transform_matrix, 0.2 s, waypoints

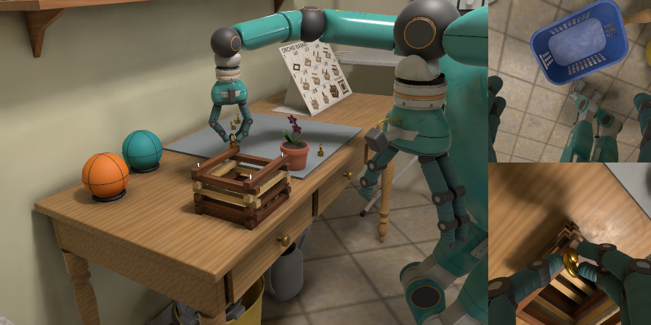R 604 -92 149, 0 -1 -100, -96 -29 1, 14, tips 0 -16 144, 12 16 146, -12 15 146. L 310 423 219, 0 0 -100, 56 -83 0, 126, tips 0 75 145, 12 -74 147, -12 -74 147. Base. Camera 477 954 514, 9 -92 -39, -100 -7 -5
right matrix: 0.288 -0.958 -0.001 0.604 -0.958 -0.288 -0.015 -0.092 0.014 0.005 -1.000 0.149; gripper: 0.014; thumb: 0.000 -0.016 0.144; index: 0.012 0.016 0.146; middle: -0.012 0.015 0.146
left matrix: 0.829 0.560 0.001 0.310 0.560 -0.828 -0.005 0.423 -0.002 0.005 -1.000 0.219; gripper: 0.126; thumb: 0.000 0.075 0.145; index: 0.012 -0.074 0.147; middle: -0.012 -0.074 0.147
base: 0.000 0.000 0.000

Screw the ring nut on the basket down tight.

right matrix: -0.213 -0.977 0.000 0.601 -0.977 0.213 -0.013 -0.093 0.012 -0.003 -1.000 0.149; gripper: 0.009; thumb: 0.000 -0.014 0.143; index: 0.012 0.013 0.145; middle: -0.012 0.012 0.145
left matrix: 0.828 0.560 0.002 0.310 0.560 -0.828 -0.005 0.424 -0.001 0.005 -1.000 0.219
